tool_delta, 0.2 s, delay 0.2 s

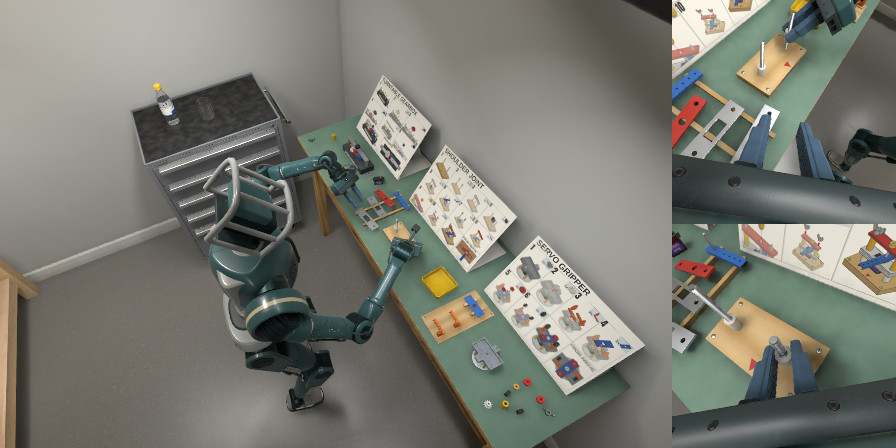R 203 1362 910, 23 71 66, 94 1 -34, 16. L 7 1279 1061, 54 71 -46, -65 1 -76, 30. Base. Camera 1427, -5 80 60, 100 6 0

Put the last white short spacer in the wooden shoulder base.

R482500519499501499484 L500500500
